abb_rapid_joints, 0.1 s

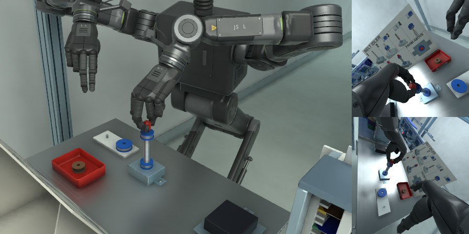R joints 122 41 -86 105 -89 70 -145, 507 -83 185, 3 3 -100, 83 56 4, 96, tips 15 -12 123, 24 105 124, 7 106 125, -10 40 66, -22 39 60. L joints -44 143 67 102 87 -61 56, 558 125 147, 3 1 -100, -98 19 -3, 10, tips 15 -34 124, 23 -59 126, 7 -59 126, -10 -43 56, -22 -42 51. Torso joints 192. Camera 1181 540 588, -76 -42 -49, -50 86 5
T_ROB_R: MoveAbsJ [121.8,40.9,-85.8,105.2,-89.3,70.4,-145.3], vmax, fine, tool0;
T_ROB_R: g_MoveTo 96.0;
T_ROB_R: Set_thumb [15.2,-12.4,122.9];
T_ROB_R: Set_index [23.7,105.2,124.5];
T_ROB_R: Set_middle [6.8,106.2,125.2];
T_ROB_R: Set_ring [-10.0,40.4,65.6];
T_ROB_R: Set_little [-21.6,39.0,59.8];
T_ROB_L: MoveAbsJ [-43.7,143.2,66.6,101.8,87.3,-61.3,56.0], vmax, fine, tool0;
T_ROB_L: g_MoveTo 9.8;
T_ROB_L: Set_thumb [14.9,-34.0,124.1];
T_ROB_L: Set_index [23.4,-59.0,125.6];
T_ROB_L: Set_middle [6.7,-58.5,125.6];
T_ROB_L: Set_ring [-10.1,-43.1,55.6];
T_ROB_L: Set_little [-22.1,-41.8,50.8];
Set_torso [191.8];

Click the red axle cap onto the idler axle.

T_ROB_R: Set_thumb [15.5,-12.1,123.4];
T_ROB_R: Set_index [23.7,106.3,124.4];
T_ROB_R: Set_middle [6.7,106.5,125.2];
T_ROB_R: Set_ring [-10.0,40.3,65.8];
T_ROB_R: Set_little [-21.4,39.0,60.0];
T_ROB_L: MoveAbsJ [-44.3,143.7,66.7,100.4,89.1,-61.7,54.5], vmax, fine, tool0;
T_ROB_L: g_MoveTo 0.0;
T_ROB_L: Set_thumb [14.9,-44.0,121.1];
T_ROB_L: Set_index [22.4,-53.4,123.2];
T_ROB_L: Set_middle [6.2,-53.8,123.5];
T_ROB_L: Set_ring [-10.2,-43.4,55.6];
T_ROB_L: Set_little [-21.5,-41.4,51.1];
